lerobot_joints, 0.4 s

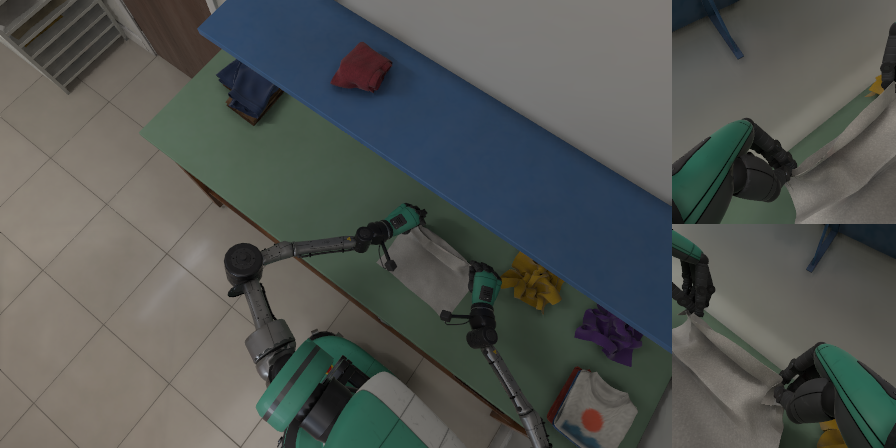R joints 70 43 -75 111 -1 -43 77, 614 -18 59, 51 29 -81, 77 26 58, 0, tips 18 49 121, 21 61 127, 4 45 124, -12 47 122, -27 49 109. L joints 82 68 -86 109 3 -17 83, 634 189 67, 51 -30 -81, -77 27 -58, 0, tips 15 -48 120, 23 -52 126, 5 -54 125, -13 -47 122, -28 -49 109. Torso joints 162. Base. Camera 218 193 1219, 21 17 -96, 60 -80 0
{"right_j1.pos": 69.7, "right_j2.pos": 43.4, "right_j3.pos": -75.4, "right_j4.pos": 111.0, "right_j5.pos": -0.7, "right_j6.pos": -43.2, "right_j7.pos": 76.6, "right_grip.pos": 0, "right_thumb_x.pos": 18.4, "right_thumb_y.pos": 49.0, "right_thumb_z.pos": 120.6, "right_index_x.pos": 21.2, "right_index_y.pos": 60.5, "right_index_z.pos": 127.0, "right_middle_x.pos": 3.8, "right_middle_y.pos": 44.7, "right_middle_z.pos": 124.0, "right_ring_x.pos": -12.5, "right_ring_y.pos": 47.0, "right_ring_z.pos": 121.5, "right_little_x.pos": -27.1, "right_little_y.pos": 49.3, "right_little_z.pos": 109.0, "left_j1.pos": 81.6, "left_j2.pos": 67.8, "left_j3.pos": -86.2, "left_j4.pos": 108.7, "left_j5.pos": 3.2, "left_j6.pos": -17.4, "left_j7.pos": 83.4, "left_grip.pos": 0, "left_thumb_x.pos": 14.6, "left_thumb_y.pos": -48.0, "left_thumb_z.pos": 120.3, "left_index_x.pos": 22.9, "left_index_y.pos": -52.4, "left_index_z.pos": 126.3, "left_middle_x.pos": 4.8, "left_middle_y.pos": -53.7, "left_middle_z.pos": 125.2, "left_ring_x.pos": -12.7, "left_ring_y.pos": -46.8, "left_ring_z.pos": 121.8, "left_little_x.pos": -27.9, "left_little_y.pos": -48.8, "left_little_z.pos": 109.3, "t1.pos": 162.3, "forward.pos": 0.0, "left.pos": 0.0, "turn_left.pos": 0.0}

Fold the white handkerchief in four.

{"right_j1.pos": 63.4, "right_j2.pos": 47.7, "right_j3.pos": -74.6, "right_j4.pos": 117.5, "right_j5.pos": -14.0, "right_j6.pos": -41.0, "right_j7.pos": 82.9, "right_grip.pos": 0, "right_thumb_x.pos": 20.3, "right_thumb_y.pos": 77.5, "right_thumb_z.pos": 102.5, "right_index_x.pos": 19.7, "right_index_y.pos": 32.1, "right_index_z.pos": 113.9, "right_middle_x.pos": 4.8, "right_middle_y.pos": 36.5, "right_middle_z.pos": 118.6, "right_ring_x.pos": -12.5, "right_ring_y.pos": 47.2, "right_ring_z.pos": 121.6, "right_little_x.pos": -27.5, "right_little_y.pos": 49.7, "right_little_z.pos": 109.0, "left_j1.pos": 62.7, "left_j2.pos": 73.1, "left_j3.pos": -70.7, "left_j4.pos": 115.8, "left_j5.pos": -19.4, "left_j6.pos": -15.6, "left_j7.pos": 97.6, "left_grip.pos": 0, "left_thumb_x.pos": 20.0, "left_thumb_y.pos": -75.8, "left_thumb_z.pos": 102.9, "left_index_x.pos": 18.4, "left_index_y.pos": -26.3, "left_index_z.pos": 113.2, "left_middle_x.pos": 5.0, "left_middle_y.pos": -41.9, "left_middle_z.pos": 119.1, "left_ring_x.pos": -12.7, "left_ring_y.pos": -46.7, "left_ring_z.pos": 121.8, "left_little_x.pos": -27.7, "left_little_y.pos": -49.4, "left_little_z.pos": 109.2, "t1.pos": 162.2, "forward.pos": 0.0, "left.pos": 0.1, "turn_left.pos": 0.0}
